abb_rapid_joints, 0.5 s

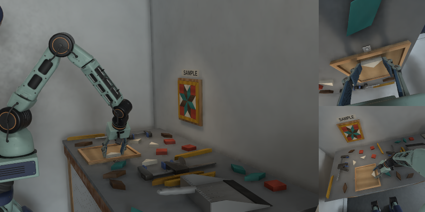R joints 30 32 14 116 36 51 46, 446 34 38, 0 59 -81, -100 0 0, 75. Torso joints 307. Base. Camera 12 -1453 472, 41 90 -14, 91 -42 -3
MoveAbsJ [29.5,32.0,14.5,115.5,35.9,50.6,46.4], vmax, fine, tool0;
g_MoveTo 74.7;
Set_torso [307.2];
Set_base [0.0,0.0,0.0];

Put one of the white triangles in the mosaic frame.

MoveAbsJ [29.6,32.0,14.5,115.7,35.8,50.2,46.3], vmax, fine, tool0;
g_MoveTo 89.9;
Set_base [-0.1,0.0,0.0];
